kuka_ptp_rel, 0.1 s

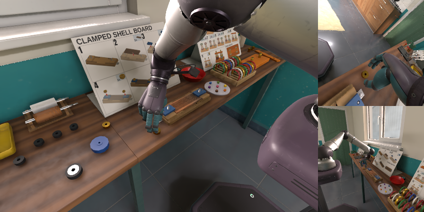R joints -55 68 -58 99 -94 -91 23, 426 207 48, 0 0 -100, -52 86 0, 44, tips 15 17 125, 24 76 125, 6 76 126, -10 40 66, -21 39 60. Torso joints 639. Base. Camera 125 453 446, 59 -50 -64, -63 -77 2

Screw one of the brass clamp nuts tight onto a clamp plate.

PTP_REL {A1 0.20, A2 0.82, A3 0.68, A4 -0.13, A5 0.66, A6 0.53, A7 -0.43}
GRIP(44.0)
